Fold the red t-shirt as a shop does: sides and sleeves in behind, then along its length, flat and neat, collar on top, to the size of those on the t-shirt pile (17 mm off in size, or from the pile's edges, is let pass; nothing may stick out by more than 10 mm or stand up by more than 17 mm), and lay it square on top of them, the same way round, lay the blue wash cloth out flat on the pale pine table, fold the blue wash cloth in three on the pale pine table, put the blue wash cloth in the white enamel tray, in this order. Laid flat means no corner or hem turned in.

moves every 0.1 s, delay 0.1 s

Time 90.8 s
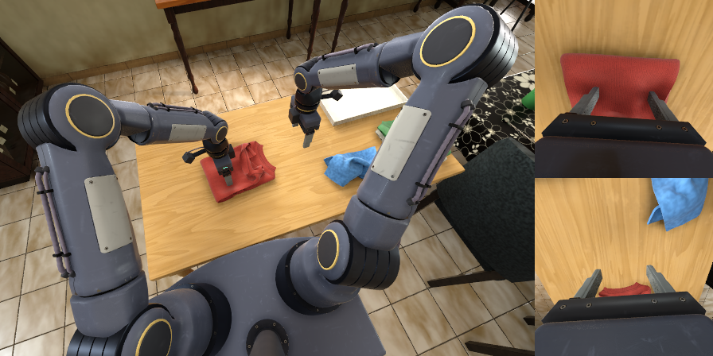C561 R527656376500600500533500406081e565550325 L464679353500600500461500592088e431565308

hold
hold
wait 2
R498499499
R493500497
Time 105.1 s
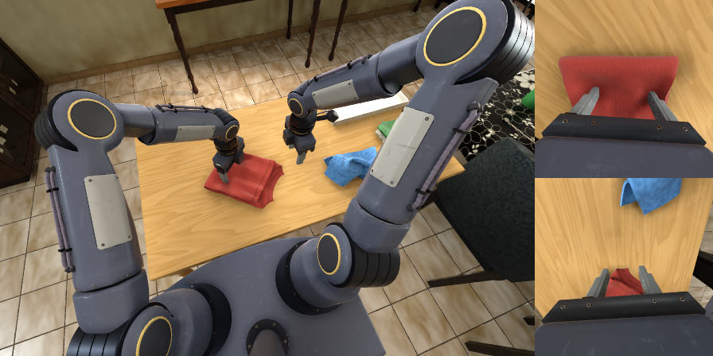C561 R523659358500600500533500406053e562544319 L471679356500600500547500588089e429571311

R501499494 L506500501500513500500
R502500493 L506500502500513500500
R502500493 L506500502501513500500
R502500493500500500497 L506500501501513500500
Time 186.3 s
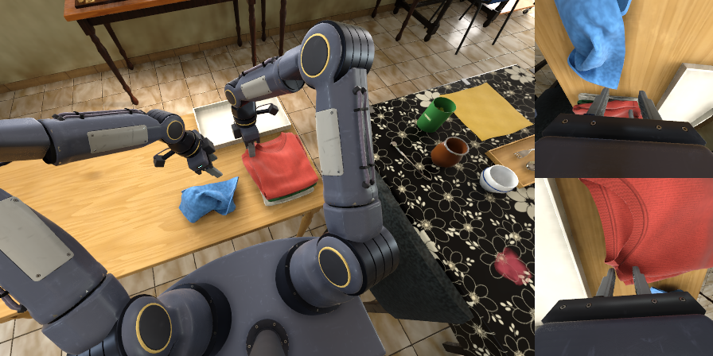C561 R486670369505599485534485407031e527560338 L462659347532594512465500594053e402560289

R501501497501500500495
R502500497
R501500497
R501501498500500500500
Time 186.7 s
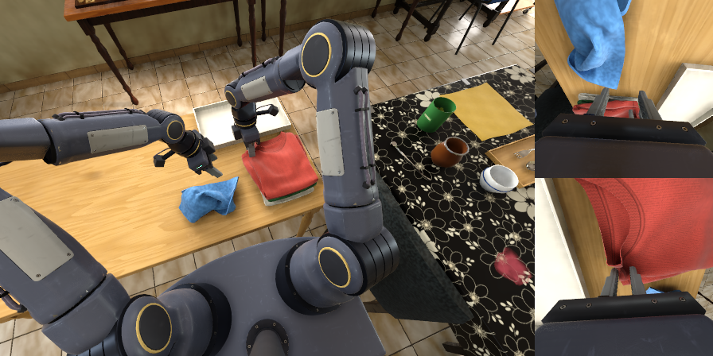C561 R486670368505599485534484407021e528560338 L462659347532594512465500594053e402560289

hold
hold
hold
R502500496500500500491
R502499495500500500490
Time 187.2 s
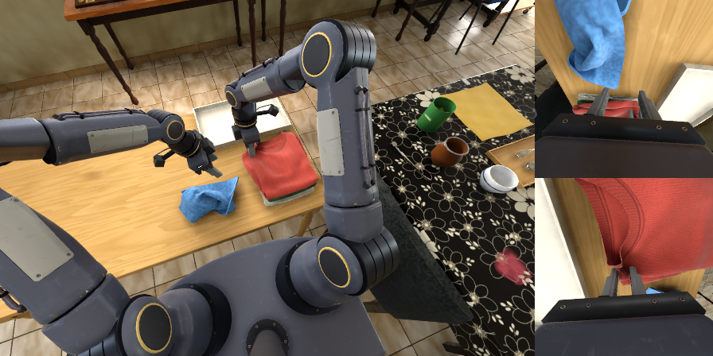C561 R486670368505599485534484407020e528560338 L462659347532594512465500594053e402560289

R502499494500500500490
R502500495
hold
R501500499500500500496
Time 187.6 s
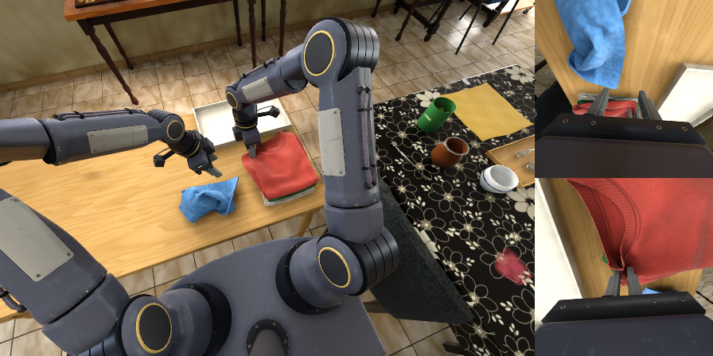C561 R487669366505599485534484407012e528558337 L462659347532594512465500594053e402560289

R501500499500500500494
hold
hold
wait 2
R501501499500500500490
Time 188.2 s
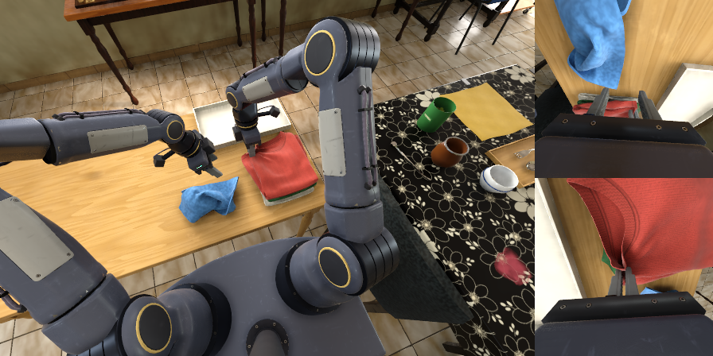C561 R487669366505599485534484407005e529558337 L462659347532594512465500594053e402560289

hold
hold
R500501500
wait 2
R501500500
R502499500
R503498500
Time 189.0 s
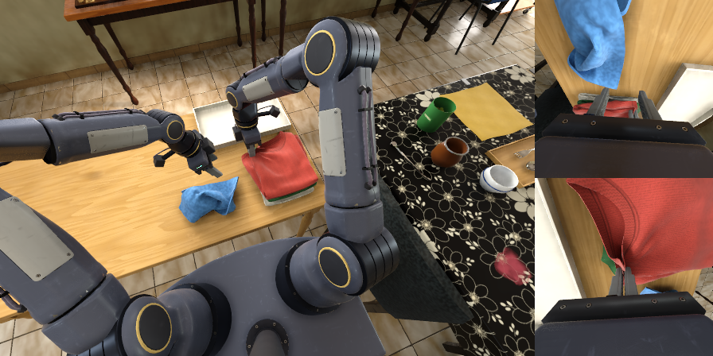C561 R487669366505599485534484407003e529558337 L462659347532594512465500594053e402560289

R503498500
R504499500500500501500
R505499500500500502500
R507499500499501503500
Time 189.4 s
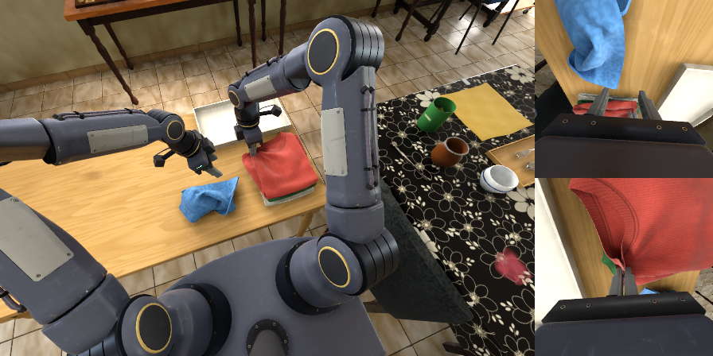C561 R488668366504599485534484407003e530558337 L462659347532594512465500594053e402560289

R507500500499501503500
R508500501499501503500
R508500501499500503500
R509499501499500503500
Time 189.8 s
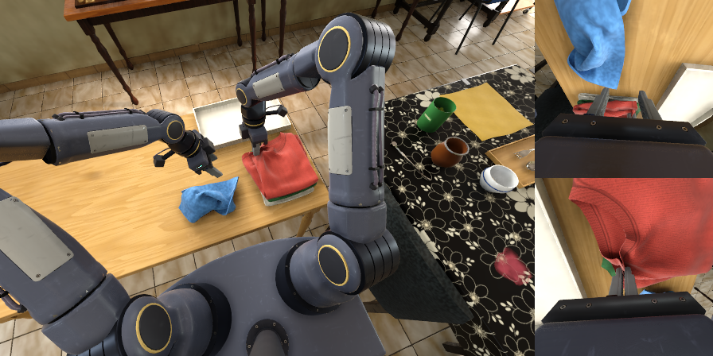C561 R491668367500599483534484407003e534557337 L462659347532594512465500594053e402560289

R509499501499500502500
R508499501499501502500
R507500501
R504500500500500501500
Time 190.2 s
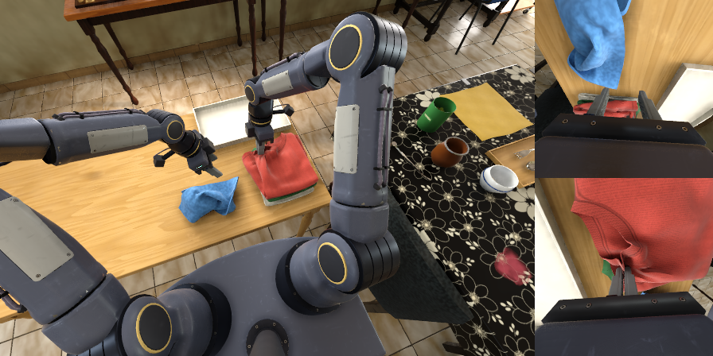C561 R495668367496598482534484407003e539558337 L462659347532594512465500594053e402560289

hold
hold
hold
R502496499500501501500 L503499500500500501500
R503492498499501503500 L506499501
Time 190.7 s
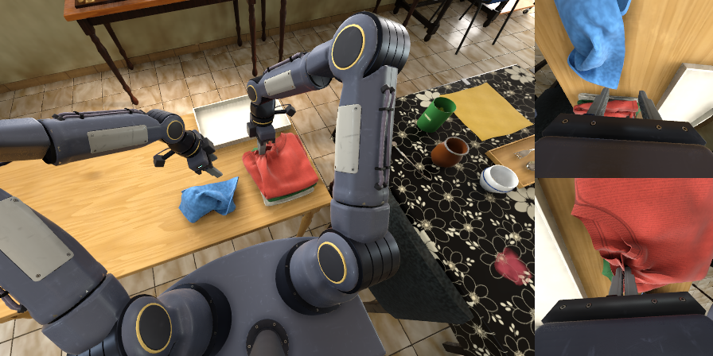C561 R495668367496598482534484407003e539557337 L462659347532594512465500594053e402560289

R504490498499501504500 L509499502500500501500
R504489498498500504500 L509500502500500501500
R503488497498500505500 L510500503500500502500
R504488498498501506500 L511500503499500502500
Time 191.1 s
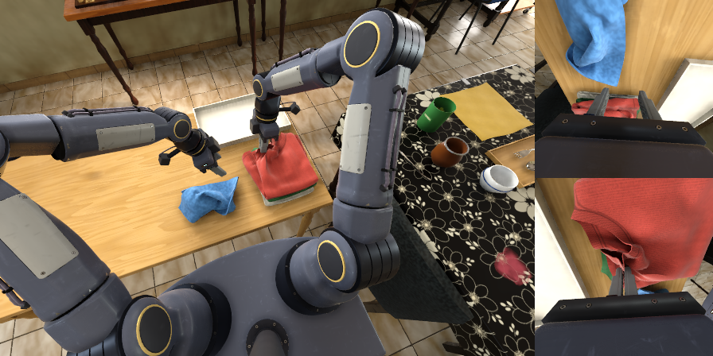C561 R496664367490597480535484408003e543556336 L465659348531594511466500594053e405559291

R505489498498501506500 L512499503499500502500
R506489498498501506500 L512500504
R506490498498501506500 L512500504500500502500
R506491498498501506500 L512500503
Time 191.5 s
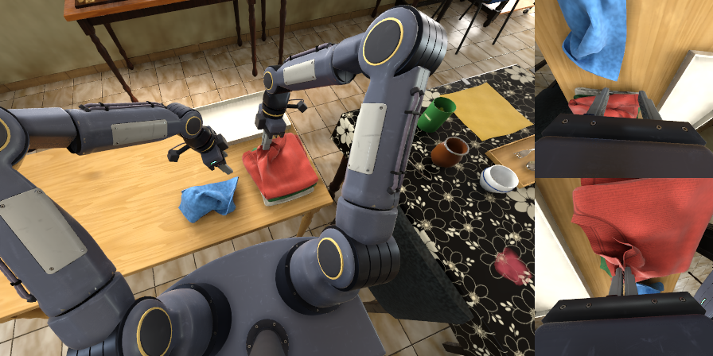C561 R498660366481596477535485407003e549554334 L470659350528595510465500594053e409559294

R507491498497501506500 L513499503500500502500
R507492498497501506500 L512499503499500502500
R507493499498501506500 L511500504499500502500
R507493499498501506500 L511500504
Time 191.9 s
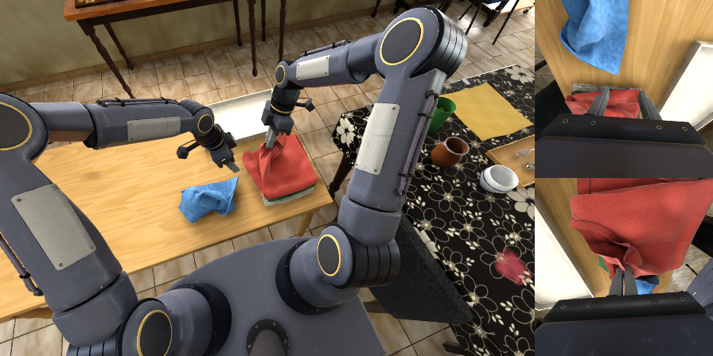C561 R501656366473593474535484408003e555554333 L475659352526596509465500594053e414560297

R507494499498501505500 L510500503500500502500
R506496499498501504500 L509499502
R505498499499501504500 L508499502500500501500
R504498499499501504500 L506499501
